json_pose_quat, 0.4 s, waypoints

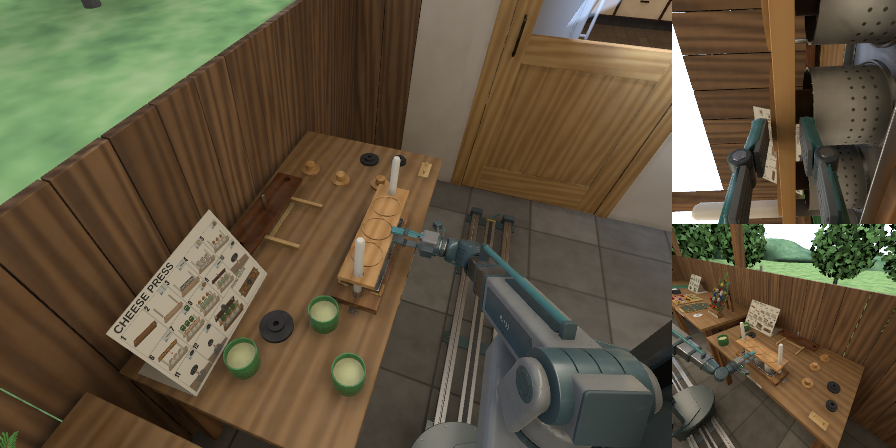R 441 -472 134, 100 0 -2, -2 0 -100, 27. Base. Camera 329 331 1030, 25 -64 -73, -93 -36 -1
{"arm": {"position": [0.441, -0.472, 0.134], "rotation": [0.493, -0.504, 0.505, -0.498], "gripper": 0.027}, "base": [0.000, 0.000, 0.000]}

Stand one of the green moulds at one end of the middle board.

{"arm": {"position": [0.410, -0.458, 0.169], "rotation": [0.448, -0.578, 0.512, -0.451], "gripper": 0.067}}
